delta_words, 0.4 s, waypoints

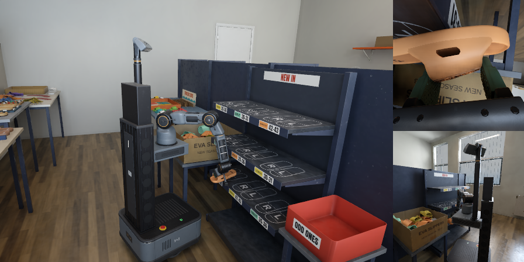R 193 818 1732, -9 65 76, -90 28 -35, 61. Base. Camera 1375, 1 27 96, 100 -3 0

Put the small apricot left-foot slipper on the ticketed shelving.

R right 0 tipaway 0 open 22 B500500500
